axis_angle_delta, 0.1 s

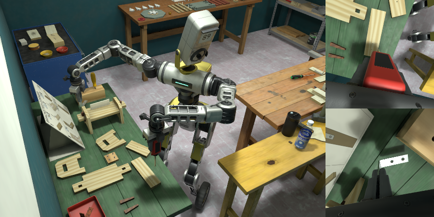R 248 -629 921, 0 -1 -100, -97 -25 0, 3. L 481 41 1047, -4 -8 -100, -88 48 0, 42. Base. Camera 1267 475 1988, -70 -35 -63, -46 89 1

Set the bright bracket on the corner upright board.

right position: 0.0 0.0 5.4; rotation: 0.15 0.97 0.22 0.2; gripper: 0.0
left position: 0.0 0.0 0.1; gripper: 3.2
base: 0.0 0.0 0.0
